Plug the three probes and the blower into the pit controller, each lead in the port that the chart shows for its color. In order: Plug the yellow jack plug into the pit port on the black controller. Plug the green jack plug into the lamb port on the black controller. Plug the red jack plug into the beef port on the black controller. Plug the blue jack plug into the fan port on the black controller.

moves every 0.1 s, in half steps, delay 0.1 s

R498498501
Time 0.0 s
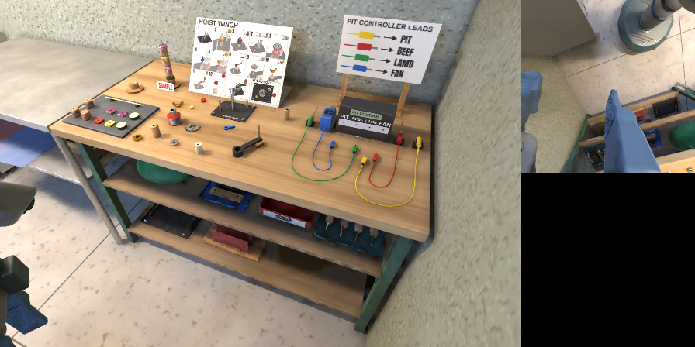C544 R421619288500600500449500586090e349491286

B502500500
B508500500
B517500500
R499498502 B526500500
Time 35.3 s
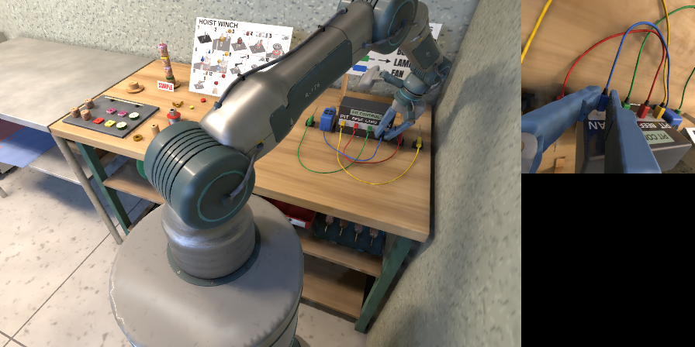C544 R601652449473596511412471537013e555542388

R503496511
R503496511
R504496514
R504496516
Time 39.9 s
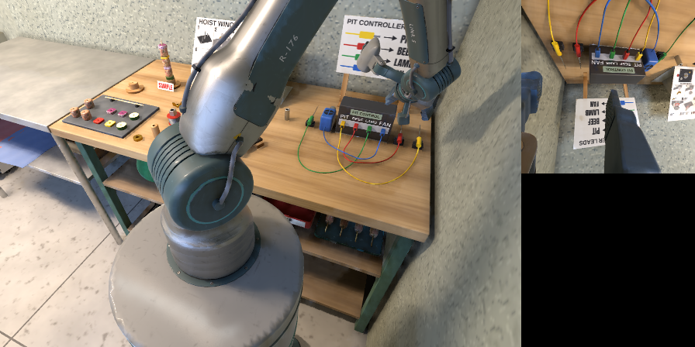C544 R597613438510564576412471537090e537497358

done
